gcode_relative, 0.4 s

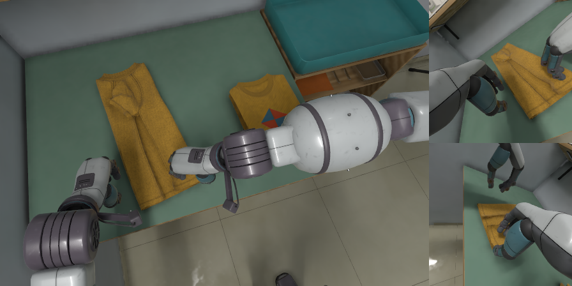R 586 116 54, -1 0 -100, 72 69 -1, 38, tips 21 29 153, 30 87 155, 5 87 155. L 645 305 92, 6 0 -100, -98 19 -5, 30, tips 22 -33 153, 30 -83 155, 6 -83 154. Base. Camera 410 160 721, 32 -20 -93, -47 -88 2

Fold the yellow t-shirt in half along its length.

T1 G91 G1 X15.2 Y-1.3 Z0.1 A0.0 B0.0 C-0.6 S38.0
T2 G91 G1 X0.0 Y0.0 Z0.0 A0.0 B0.0 C0.0 S29.9
M100 (base) -14.3 -5.3 0.5
